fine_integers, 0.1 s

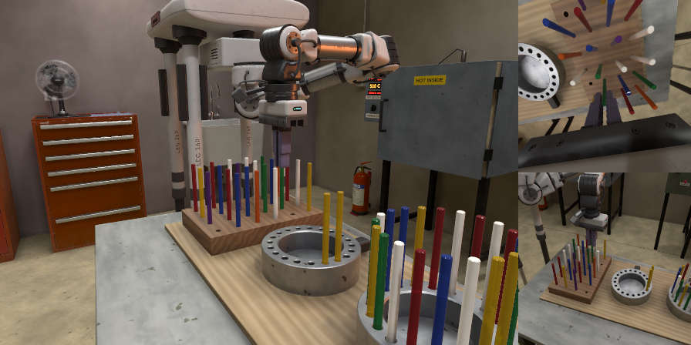R 598 -123 147, 0 0 -100, -100 1 0, 7. Base. Camera 1190 -480 289, -86 45 -23, 46 89 -2
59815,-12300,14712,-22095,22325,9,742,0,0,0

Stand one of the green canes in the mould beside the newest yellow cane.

60116,-12313,18812,-22105,22323,24,46,-6,5,0
